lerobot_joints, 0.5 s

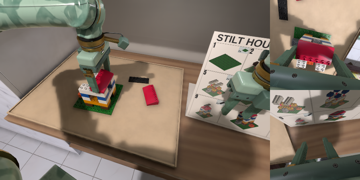R joints 106 33 -83 106 135 -121 -79, 497 -126 131, 0 0 -100, 23 -97 0, 43. L joints 127 65 -105 124 135 -109 16, 436 288 134, 1 1 -100, -97 -24 -1, 94. Torso joints 210. Base. Head 27 48. Camera 194 36 441, 60 30 -74, 45 -89 0
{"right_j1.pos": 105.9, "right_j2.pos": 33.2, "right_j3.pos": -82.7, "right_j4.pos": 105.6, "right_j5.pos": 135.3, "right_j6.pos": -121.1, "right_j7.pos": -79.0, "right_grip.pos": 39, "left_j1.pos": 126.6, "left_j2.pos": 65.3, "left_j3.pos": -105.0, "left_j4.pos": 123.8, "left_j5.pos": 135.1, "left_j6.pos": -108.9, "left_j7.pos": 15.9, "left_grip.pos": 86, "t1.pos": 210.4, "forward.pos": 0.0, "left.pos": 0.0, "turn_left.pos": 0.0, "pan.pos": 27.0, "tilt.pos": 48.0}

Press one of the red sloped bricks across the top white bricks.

{"right_j1.pos": 106.0, "right_j2.pos": 33.0, "right_j3.pos": -82.7, "right_j4.pos": 105.2, "right_j5.pos": 135.3, "right_j6.pos": -121.1, "right_j7.pos": -79.1, "right_grip.pos": 39, "left_j1.pos": 124.2, "left_j2.pos": 65.3, "left_j3.pos": -105.4, "left_j4.pos": 123.3, "left_j5.pos": 133.3, "left_j6.pos": -107.4, "left_j7.pos": 14.7, "left_grip.pos": 77, "t1.pos": 209.8, "forward.pos": 0.0, "left.pos": -0.1, "turn_left.pos": 0.0, "pan.pos": 26.9, "tilt.pos": 48.1}
